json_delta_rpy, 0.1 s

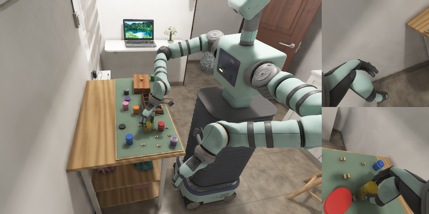R 502 48 59, 0 2 -100, 86 51 1, 29, tips 13 18 104, 20 60 105, 6 60 104. L 442 438 146, 0 -1 -100, -90 -43 0, 50, tips 12 -8 104, 20 -70 105, 5 -70 105. Base. Camera 617 729 695, -20 -77 -60, -98 21 6

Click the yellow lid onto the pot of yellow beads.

{"right": {"position": {"x": 0.0, "y": 0.3, "z": -2.7}, "grip": 0.17}, "left": {"position": {"x": -0.4, "y": 0.0, "z": 0.2}, "grip": 0.63}}
